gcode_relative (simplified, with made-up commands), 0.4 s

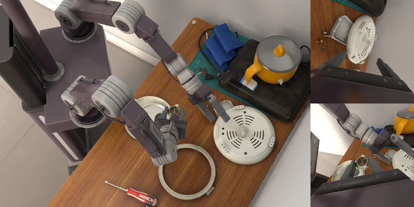R 363 -253 912, 27 77 -58, 95 -33 0, 48. L 527 -279 829, 46 -71 -54, 29 -45 84, 110. Camera 284 -833 2165, 1 45 -89, 98 -18 -8

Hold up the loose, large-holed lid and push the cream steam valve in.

T1 G91 G1 X0.0 Y0.0 Z0.0 A0.0 B0.0 C0.0 S43.9
T2 G91 G1 X-4.5 Y6.9 Z11.3
